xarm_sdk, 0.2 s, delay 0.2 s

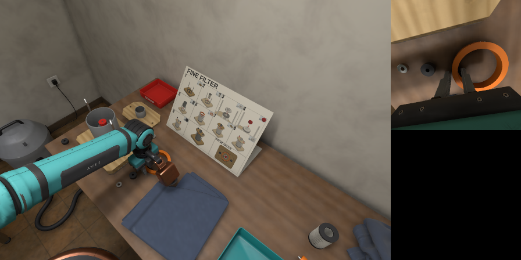R 593 -28 841, -1 0 -100, 99 -17 -1, 25. Base. Camera 281 -432 1654, 56 33 -76, 52 -85 1
arm.set_servo_cartesian([592.7, -28.1, 840.6, -179.7, 0.1, 80.2])
arm.set_gripper_position(192)
base.move(0.0, 0.0, 0.0)

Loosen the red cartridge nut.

arm.set_servo_cartesian([592.4, -25.9, 909.4, -180.1, 0.1, 80.2])
arm.set_gripper_position(308)
base.move(0.0, -0.1, 0.0)
